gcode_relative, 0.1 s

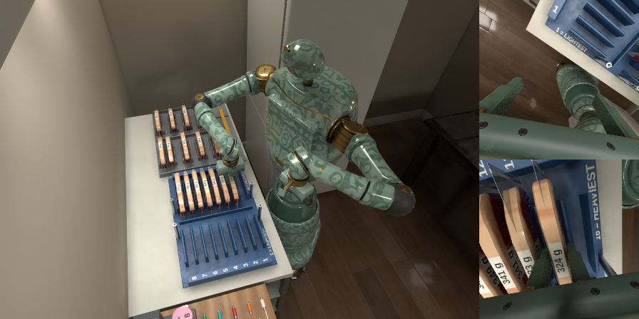R 388 -46 77, 0 0 -100, -94 35 0, 26. L 343 276 245, 0 0 -100, 0 -100 0, 110. Base. Camera 863 689 1131, -40 -56 -72, -82 58 0

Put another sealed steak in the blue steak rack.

T1 G91 G1 X0.1 Y-1.0 Z14.1
